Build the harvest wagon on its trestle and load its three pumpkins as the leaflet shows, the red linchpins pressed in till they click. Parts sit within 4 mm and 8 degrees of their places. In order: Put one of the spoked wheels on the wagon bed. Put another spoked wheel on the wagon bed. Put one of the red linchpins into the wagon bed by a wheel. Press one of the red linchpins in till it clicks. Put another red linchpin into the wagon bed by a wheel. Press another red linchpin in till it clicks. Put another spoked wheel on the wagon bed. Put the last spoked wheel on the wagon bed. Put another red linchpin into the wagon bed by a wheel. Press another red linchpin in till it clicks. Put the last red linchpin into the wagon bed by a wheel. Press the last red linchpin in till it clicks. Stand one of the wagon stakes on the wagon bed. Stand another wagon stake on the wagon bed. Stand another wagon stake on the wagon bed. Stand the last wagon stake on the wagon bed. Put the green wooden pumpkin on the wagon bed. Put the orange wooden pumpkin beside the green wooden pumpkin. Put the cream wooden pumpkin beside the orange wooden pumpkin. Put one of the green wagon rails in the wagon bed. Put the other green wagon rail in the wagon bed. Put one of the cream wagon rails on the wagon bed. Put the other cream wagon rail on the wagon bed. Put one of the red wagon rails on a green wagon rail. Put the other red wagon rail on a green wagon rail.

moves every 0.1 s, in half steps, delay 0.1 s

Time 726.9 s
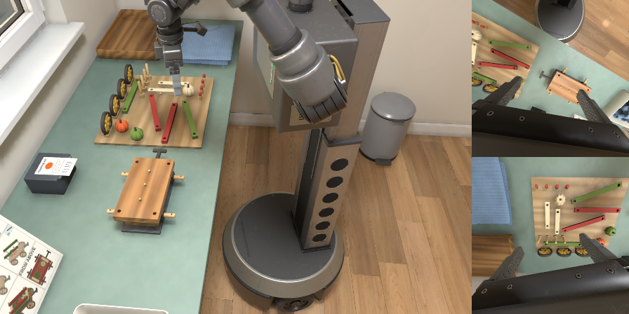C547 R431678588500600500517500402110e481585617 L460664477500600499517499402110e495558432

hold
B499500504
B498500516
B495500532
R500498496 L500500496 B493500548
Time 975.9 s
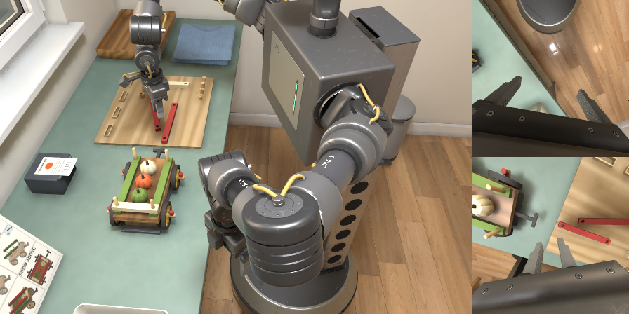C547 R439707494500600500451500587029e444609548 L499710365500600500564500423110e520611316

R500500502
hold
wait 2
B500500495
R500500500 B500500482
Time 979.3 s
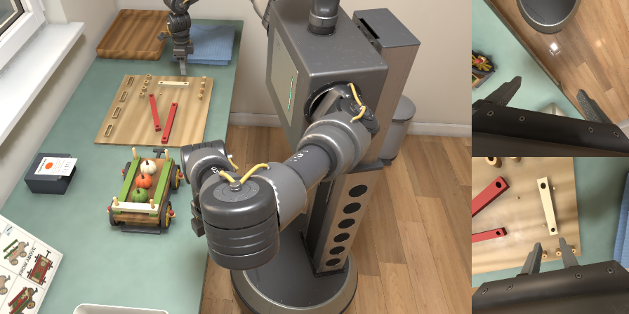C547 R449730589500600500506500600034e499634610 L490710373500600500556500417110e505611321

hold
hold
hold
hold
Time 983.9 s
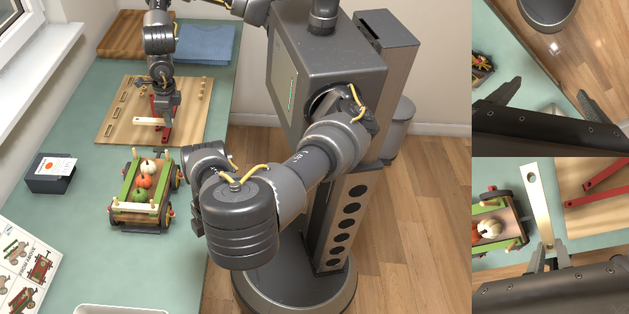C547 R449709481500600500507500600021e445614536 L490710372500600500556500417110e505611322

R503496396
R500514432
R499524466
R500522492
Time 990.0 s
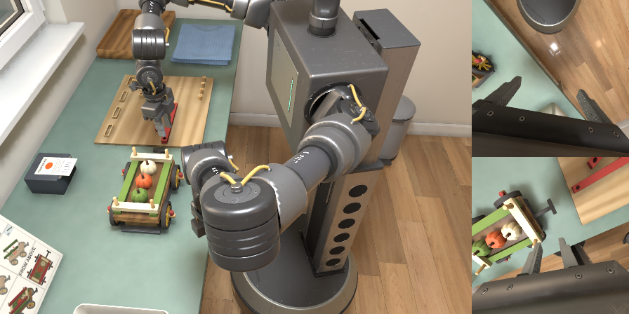C547 R447706474507600499537498593034e444615529 L490710372500600500556500417110e506611321

R483534618504568502500
R483532618504568504500e523526607
R485532618504568504500e531520607
R485532618504568504500
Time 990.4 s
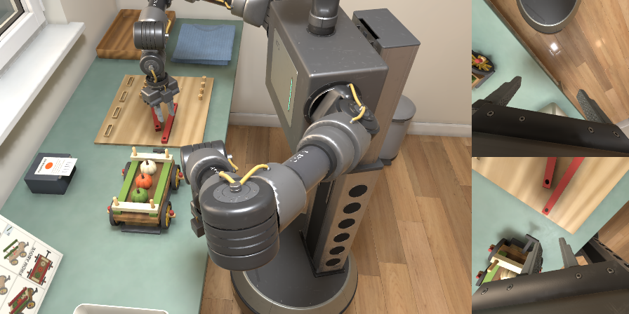C547 R444713499505600499577497564034e448621552 L489710372500600500556500417110e506611321

R485534618504566502500
R483534618504568502500
R483536614502566504500
R486548598502556504500
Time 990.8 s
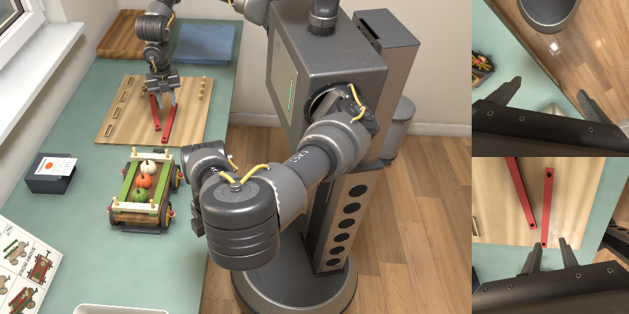C547 R441720523503600499598498521034e457626573 L489710372500600500556500417110e506611321

R490558578502544504500e533530547
R495560546502526502500
R498548518500510502500
R498528502500502500500
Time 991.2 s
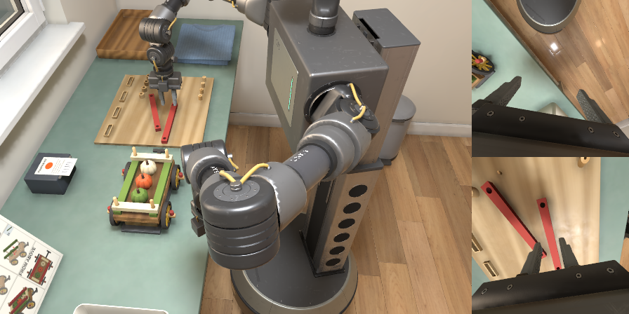C547 R439731537501600500600499494034e464633584 L490710372500600500556500417110e506611321

hold
hold
hold
hold
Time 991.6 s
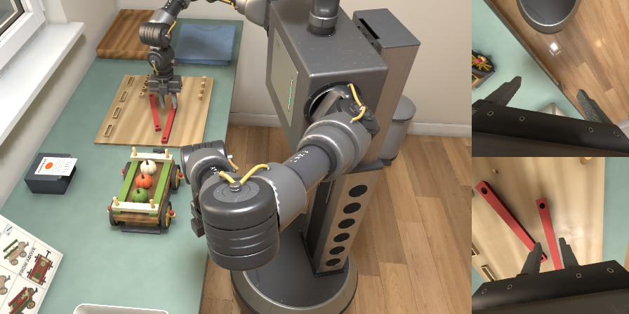C547 R439734537501600500600499494034e463635583 L490710372500600500556500417110e505611321

hold
hold
R502500498
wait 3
R498518502
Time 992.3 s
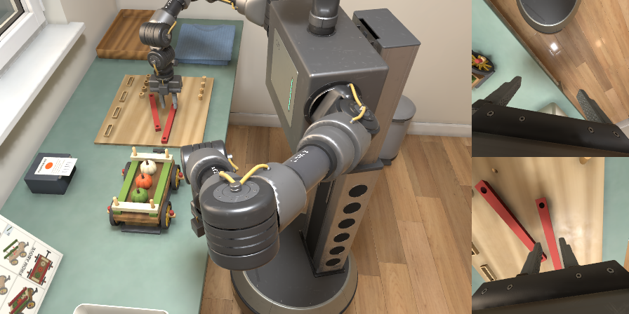C547 R439734536501600500600499494034e463635583 L490710372500600500556500417110e505611321

R498536502500500502500
R500548502
R500550500
R500548500
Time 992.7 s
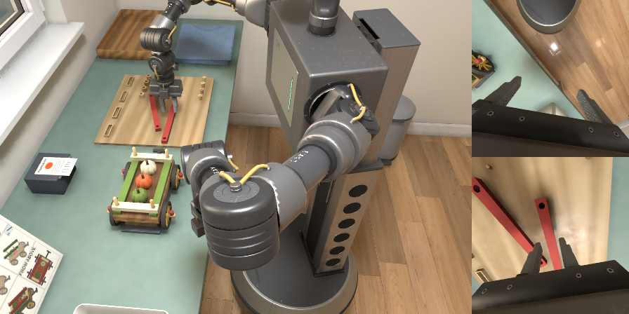C547 R439740536500600500600500494034e463638582 L490710372500600500556500417110e505611321

R500540500
R500524500
hold
hold
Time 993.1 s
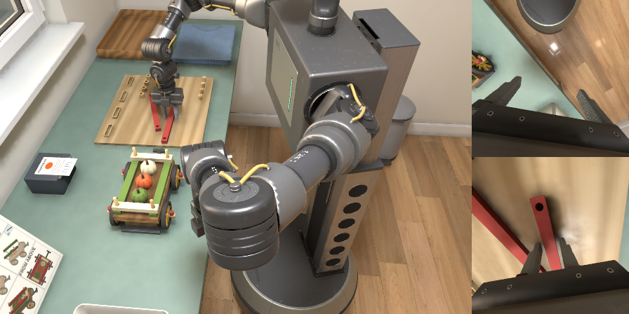C547 R439748536500600500600500494034e462643581 L489710372500600500556500417110e505611321

R500498500500500500466
hold
R500500500
hold
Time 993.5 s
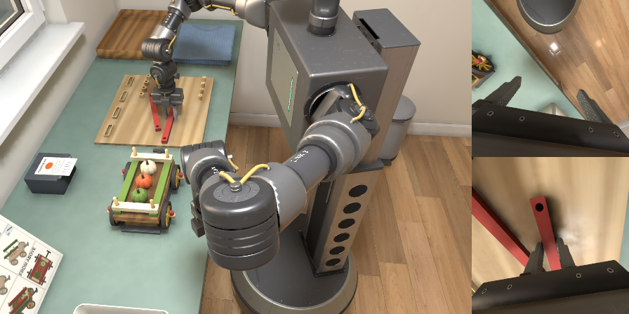C547 R439748537500600500600500494022e462644581 L490710372500600500556500417110e505611321

hold
hold
R502474498
R502444492e502464506
R503414474e492448496
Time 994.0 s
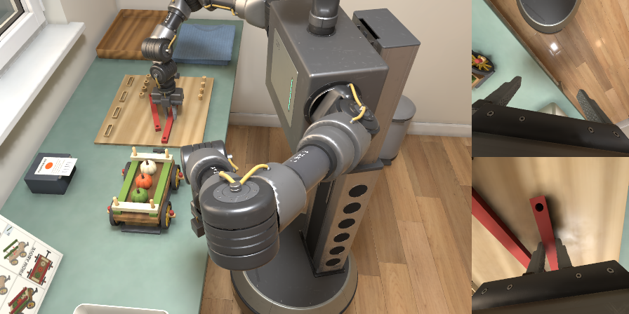C547 R439746536500600500600500494021e462643581 L489710372500600500556500417110e505611321

R505398452e484440482 Le500502500
R506396424e471438457
R508406404
R511422390
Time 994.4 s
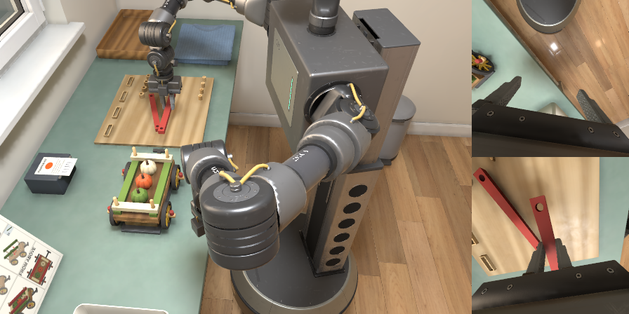C547 R439727528499600499600501494021e460631578 L490710372500600500556500417110e505611321

R511436382e453442397
R511446378e457440387
R513452374e463450381
R515460370e471466381
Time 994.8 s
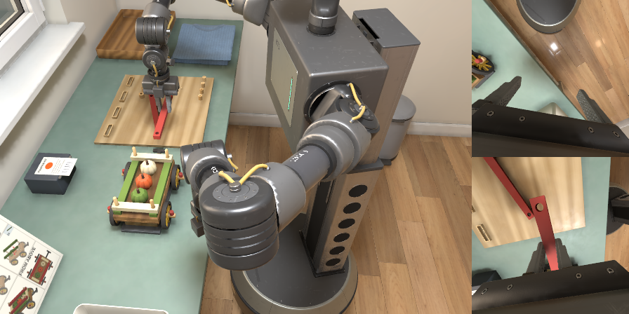C547 R441713504500600500600501494021e450620559 L489710372500600500556500417110e505611321

R513464370e477472379
R511468370e489460372
R511470370e499458370
R513478368500502500500
